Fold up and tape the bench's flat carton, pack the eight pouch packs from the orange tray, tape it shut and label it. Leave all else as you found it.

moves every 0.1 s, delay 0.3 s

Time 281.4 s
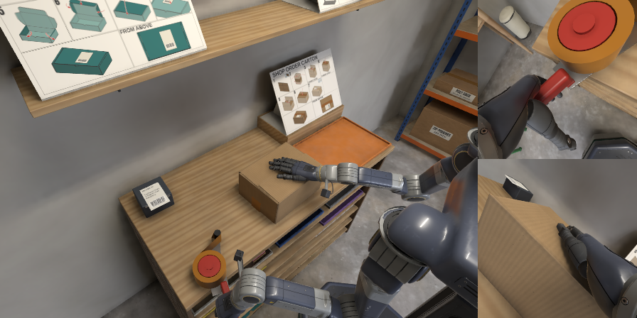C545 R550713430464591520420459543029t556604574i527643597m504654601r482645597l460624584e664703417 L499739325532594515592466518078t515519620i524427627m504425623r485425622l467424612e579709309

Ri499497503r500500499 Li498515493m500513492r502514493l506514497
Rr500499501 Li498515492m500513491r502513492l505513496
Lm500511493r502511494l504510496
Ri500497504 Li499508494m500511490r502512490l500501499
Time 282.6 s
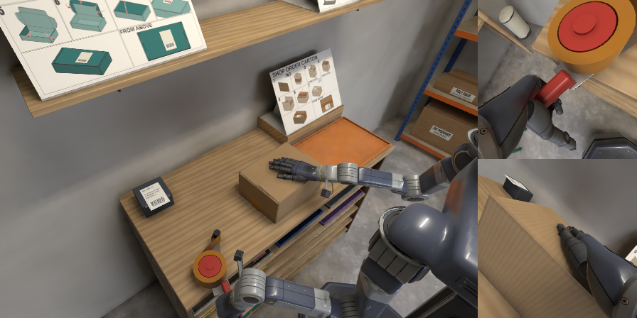C545 R550713430464591520420459543029t555604575i526643597m504653601r482645597l460624584e664703417 L499739325532594515592466518036t515519620i519466608m505471587r491474589l481467599e579709309

Rt500500501 Li499502497m500499494r500499495l503501496
Lm500499494r500499495l503501496
Lm500498495r500498495l502501496
Rt500499500 Lt500498500m500498495r499498495l502501496
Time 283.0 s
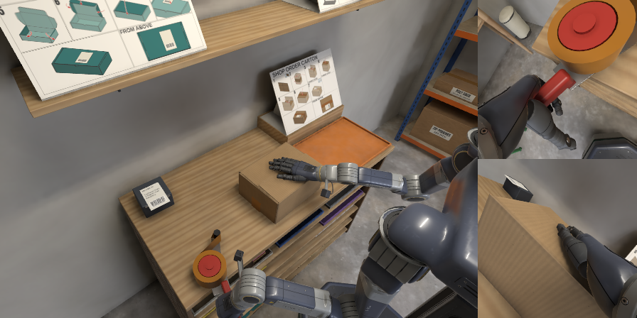C545 R550713430464591520420459543029t556604575i526643597m504654602r482645597l460624584e664703417 L499739325532594515592466518034t515518620i518468606m505471578r492476578l482470593e579709309

Rt502499500 Lt502478506m500497496r499498495l502501495
Rt501499501i501498503 Lt503468508r499498495l503502495
Rt500500501 Lt503466506m500497497r499498495l503502494
L500499500500500501500t504461499m500497497l504502493
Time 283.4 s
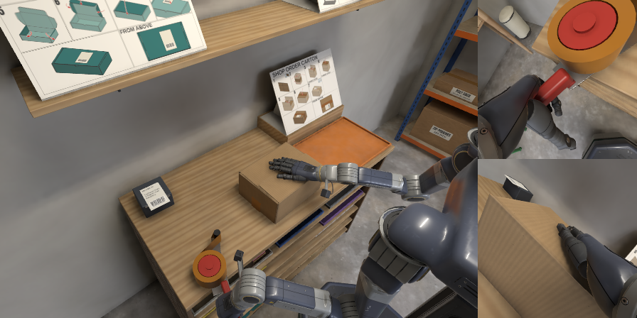C545 R550713430464591520420459543029t555604574i526643597m504654602r482645597l460624584e664703417 L499740325532594515592466518033t515517620i518469605m505469574r492474573l482471589e579709309

Rt500499501i500496504 L500499500t505457491m500497497r500498495l504502493
Rt501499501i500495505r500499501 Lt500458486m500497497l504501493
Rt501499501i500496503m500495504 Lt500460482i499504497l503501494
Ri500498501 Lt500461480i499507495
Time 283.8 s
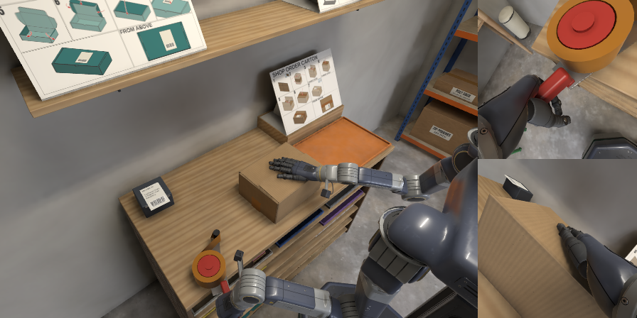C545 R550713430464591520420459543029t556604574i527644597m504654602r482645597l460624584e664703416 L499740325532594515592466517000t520474627i519467606m505468573r491473571l483473583e579709309

Lt501462479i498509494
Ri500497503m500494506 Lt501462479i499507496l503500498
Rt500499502m500495505 Lt502463478
hold
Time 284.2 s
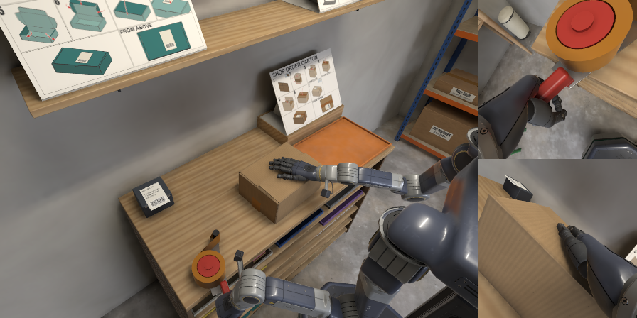C545 R550713430464591520420459543029t556604574i527643597m504653601r482645597l460624584e664703417 L499740325532594515592466517000t517465624i520462608m506467573r492472570l483473579e579709309

hold
Rt501499501i500497504m500495505
Lt498463477i499508491m500498495r499498495l501497498
Rm500496505 Li499510490l501500495
Ri500498502 Li499510489
Ri500499502m500495506 Lt505481489i499509489m500500496r500499497l503502495
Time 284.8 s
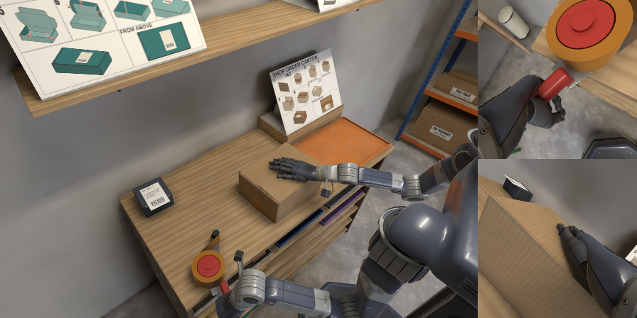C545 R550713430464591520420459543029t556604574i527643597m504653602r482645597l460624584e664703417 L499740325532594515592466517000t515462622i520459607m505466573r491471569l483472579e579709309

Rt501498502m500495506 Lt505485492i499509488l504502495
Rm500496505 Lt505485493i498508489r499499497
Rt500498502i499496505 Lt504485493i498508488m500501495
Rt500499501i499495505 Lt505485493l504502495
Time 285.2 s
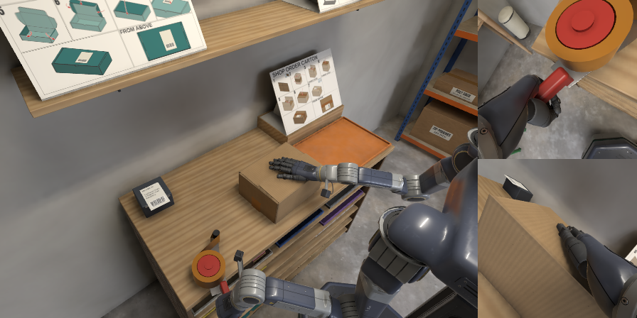C545 R550713430464591520420459543029t556604574i527644597m504653602r482645597l460624584e664703416 L499740325532594515592466517000t510448613i520465600m505465572r491470568l482471578e579709309

Rt502499501i500499501r500500501
Rt503499501i500496503
Rt502499501i500498501m500497504r500499500
Rt500499501i500499500r500501498
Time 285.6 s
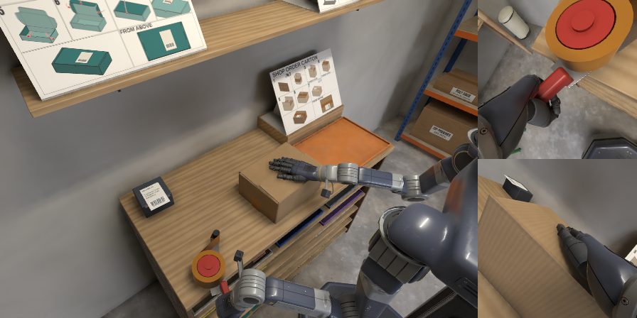C545 R550713430464591520420458543029t556603575i527643598m504653603r482645598l460624584e664703416 L499740325532594516592466517000t510448614i519465599m505465571r491470568l482471578e579709309

Ri500499501m500496504r500501499
Rt500499501m500493507 L501496500
Rt499499502i500499501m500494506r500500499 L500484499499500502500
Rt501499501m500497503r500502497 L499469499499502504500
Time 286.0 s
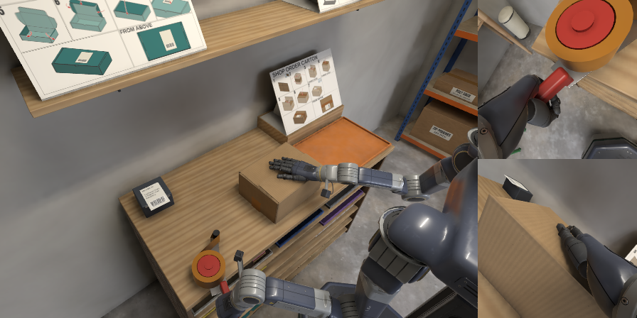C545 R550713430464591520420458543029t556604575i527643597m504653603r482645598l460624584e664703416 L499740325532594516592466517000t510449614i519465599m505465571r491470568l482471578e579709309

R502506500r500500499 L496453499500505507500
R502507500t502499501r500499501 L495444500502507510500
Ri500500501 L495447505502509514500
Rt499499501 L495457513502512517500
